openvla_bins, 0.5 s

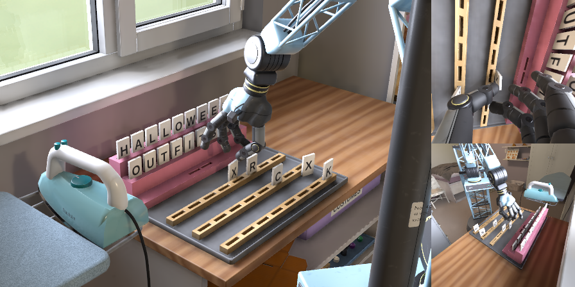R 49 14 1606, -25 80 55, -80 -49 34, 18, tips 0 -20 176, 30 68 185, 0 21 178, -30 -16 157. Camera 823, 2 -90 -44

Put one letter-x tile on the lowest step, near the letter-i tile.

128 151 140 130 130 128 30 128 128 128 128 111 128 128 128 128 128 126 123
